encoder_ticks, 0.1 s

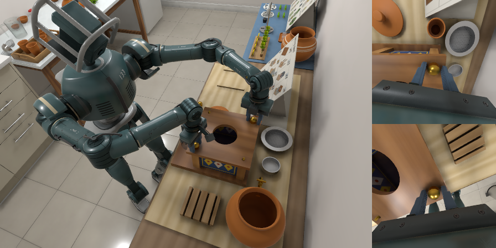R joints 101 0 -94 73 -79 89 -113, 468 71 189, 1 0 -100, 9 -100 0, 36. L joints 95 40 -88 62 -89 96 121, 583 315 189, 0 0 -100, 99 13 0, 36. Torso joints 387. Base. Camera 823 -297 955, -46 43 -78, 76 64 -9
3192,2049,975,2875,1148,3057,760,36,3130,2499,1041,2758,1037,3140,3420,36,387,0,0,2048

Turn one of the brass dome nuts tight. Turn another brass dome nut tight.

3184,2050,987,2873,1139,3065,581,0,3128,2499,1044,2758,1035,3141,3596,0,387,0,0,2048
